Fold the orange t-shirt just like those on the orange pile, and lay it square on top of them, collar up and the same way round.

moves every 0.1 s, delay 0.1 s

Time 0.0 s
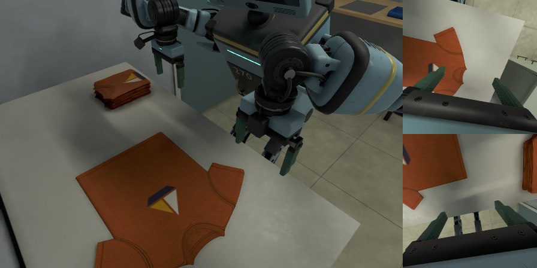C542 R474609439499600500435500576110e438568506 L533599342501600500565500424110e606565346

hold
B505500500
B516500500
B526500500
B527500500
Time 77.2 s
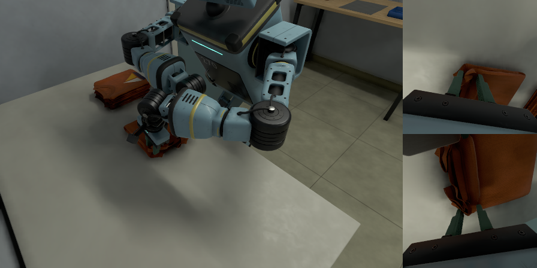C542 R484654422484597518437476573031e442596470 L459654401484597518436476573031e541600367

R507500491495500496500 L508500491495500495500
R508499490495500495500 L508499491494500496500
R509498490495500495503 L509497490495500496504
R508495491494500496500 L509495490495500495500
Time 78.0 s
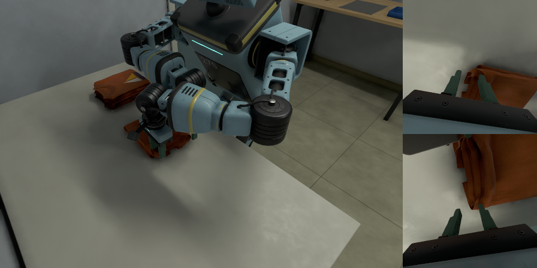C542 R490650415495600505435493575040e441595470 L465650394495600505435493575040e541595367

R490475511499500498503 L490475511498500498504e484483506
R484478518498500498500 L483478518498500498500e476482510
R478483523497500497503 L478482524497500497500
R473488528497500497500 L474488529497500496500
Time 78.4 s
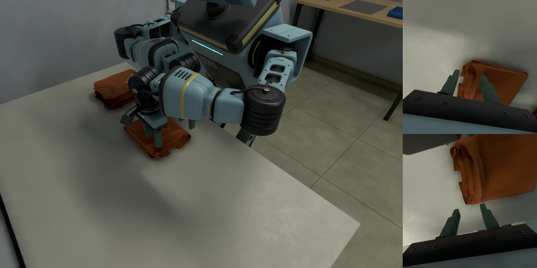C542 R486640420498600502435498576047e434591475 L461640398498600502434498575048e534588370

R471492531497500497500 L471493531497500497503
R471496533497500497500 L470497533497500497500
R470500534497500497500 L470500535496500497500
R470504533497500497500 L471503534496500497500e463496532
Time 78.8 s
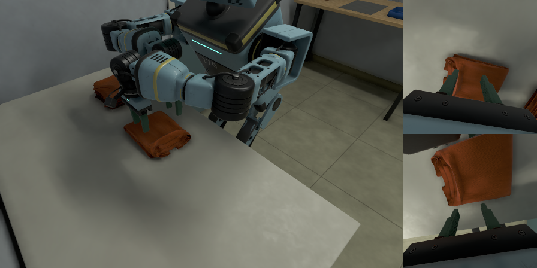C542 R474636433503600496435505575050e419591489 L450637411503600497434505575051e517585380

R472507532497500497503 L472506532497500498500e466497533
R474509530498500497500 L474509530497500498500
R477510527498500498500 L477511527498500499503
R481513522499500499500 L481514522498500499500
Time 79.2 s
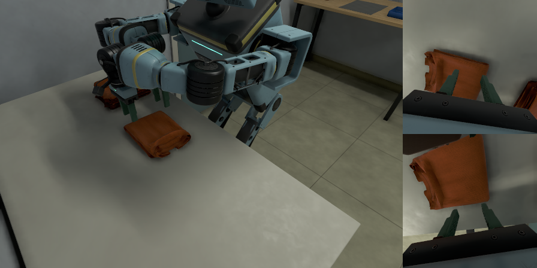C542 R462639447507599491435511575053e407596508 L437639425508599492435511575051e501585394

R486513516499500499500 L486513516498500499500
R491512510 L491512510
R495511506 L495510506
R498506502 L498506502
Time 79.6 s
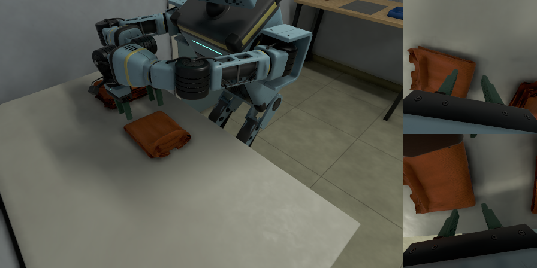C542 R456644455509599489435514575053e403600520 L431644433509599489435514575054e494588404

R500502500
hold
R500500500 L500500500
L501500499501500500484
L508498492502500501500
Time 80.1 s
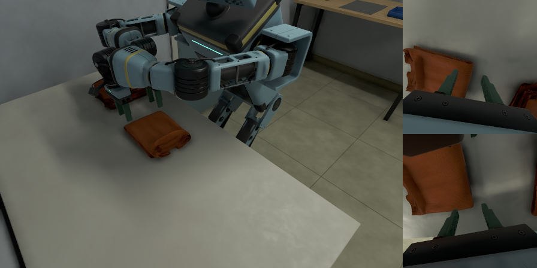C542 R455646455509599490435514575053e403601521 L430646434509599489435514575054e494589405

L515497485503500502479
L519496481503500503500e521496471
L520497482503500503488e524496471
L521498484503500503500e525499472
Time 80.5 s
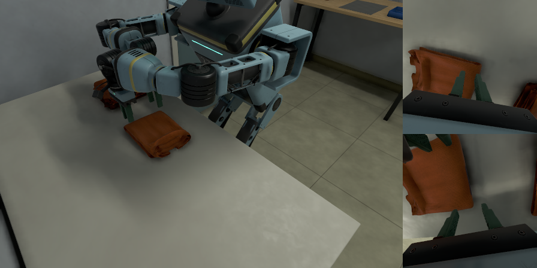C542 R455646455509599490435514575053e403601521 L436645428506600493435510575023e500589396

L522500486504500503488e526502473
L523502488504500503500
L524504489503500502500
L524506491503500502500
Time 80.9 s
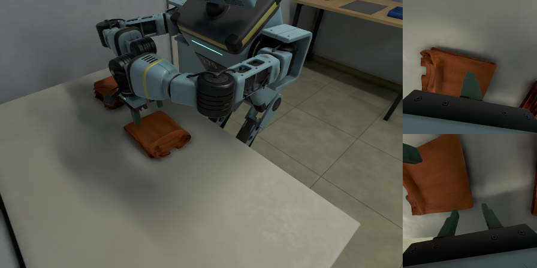C542 R455646455509599490435514575053e403601521 L445645422501600498434502575000e511589384

L524508494503500502500
L524511496503500503500
L523513498503500503500
L521515500504500502500
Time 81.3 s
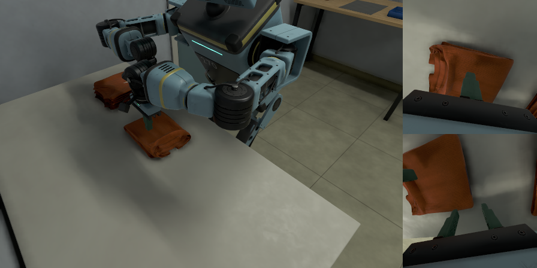C542 R455646455509599490435514575053e403601521 L456648419497600502434496575000e522592376

L520516501503500501500
L516512499502500501500e515504493
L511508496
L509504493
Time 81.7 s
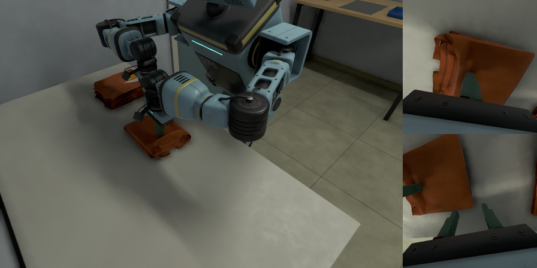C542 R455646455509599490435514575053e403601521 L464654419494600506434491575000e530596371

L509504492
L509502490
L509501490
L509500490
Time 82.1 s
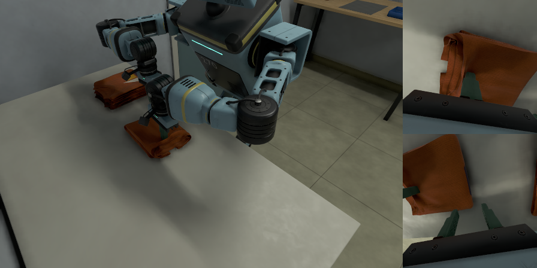C542 R455646455509599490435514575053e403601521 L468656416494600507435491575000e535597369

L509500489
L509501489
L509501489
L509500490
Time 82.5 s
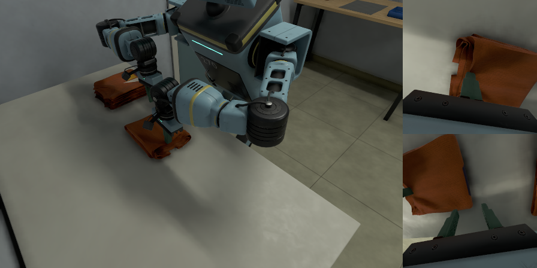C542 R455646455509599490435514575053e403601521 L472656411494600507434491575000e541597367

L508499490
L507497491
L505494493
L500491495499500500500
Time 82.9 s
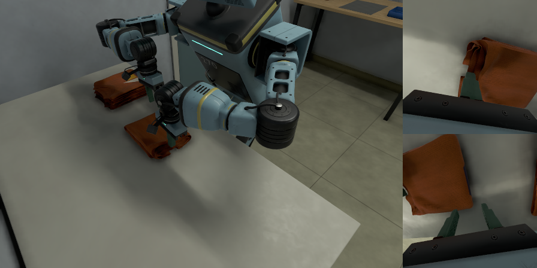C542 R455646455509599490435514575053e403601521 L476656407494600507435491575000e546597366

L496488497499500499500
L492485499498500499500e491488502
L489483500498500498500
L485482502498500498500
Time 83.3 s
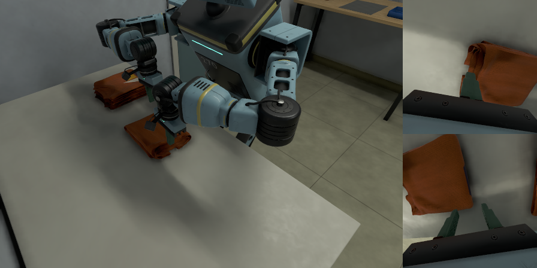C542 R455646455509599490435514575053e403601521 L474651405495600505435493575000e545594366

L481483504498500498517
L477487508498500498500
L473491512498500498527
L469494516497500498500
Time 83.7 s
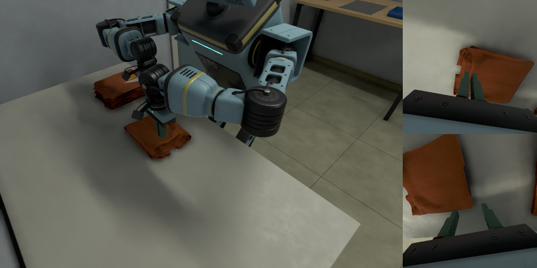C542 R455646455509599490435514575053e403601521 L466644407498600502434497575013e535589369

L466497518497500498511e460492522
L466499521497500497500
L467499522496500497509
L470500522496500497500
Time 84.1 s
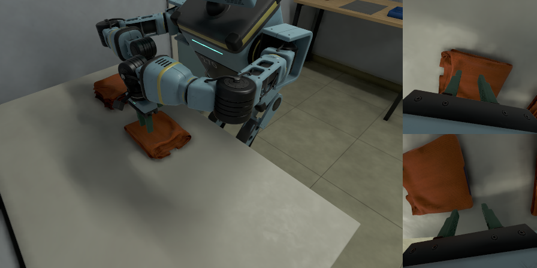C542 R455646455509599490435514575053e403601521 L452642415502600498434503575038e518587379

L472500521497500498505
L476502519497500498500
L479504518497500498500
L483507516498500498500
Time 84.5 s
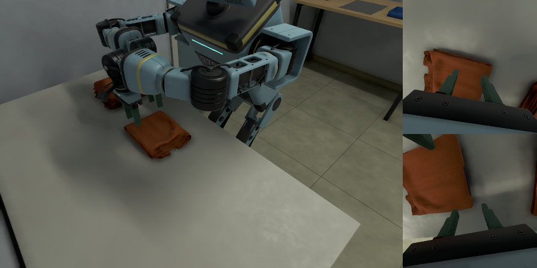C542 R455646455509599490435514575053e403601521 L440642424507600493435510575052e504587391

L486509514498500499500
L489509511e487501516
L491507508499500500500
L495503504
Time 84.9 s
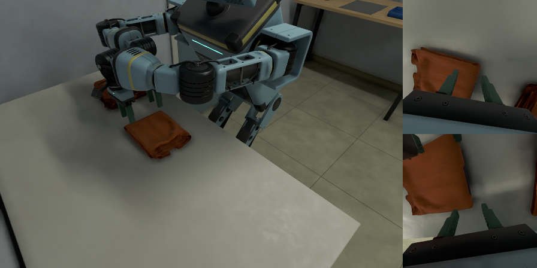C542 R455646455509599490435514575053e403601521 L434646430509599490435513575052e497588400

L499501502
hold
hold
R504500501496501504497 L499501500501500498500
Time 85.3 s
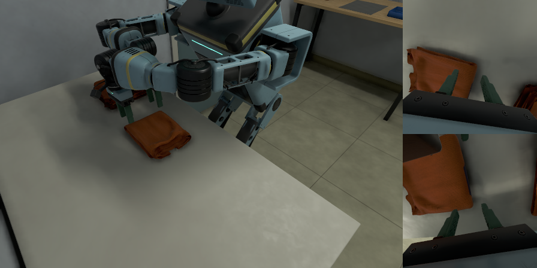C542 R455646455509599490435514575053e403601521 L433646431509599490435514575052e496588402

R507500502491502508493 L498501500502500496496
R508499503489502509500 L498501500503499495500
R508499503491505508500 L499501500503499495494
R505500501494522501500e501499495 L499501500503499495500
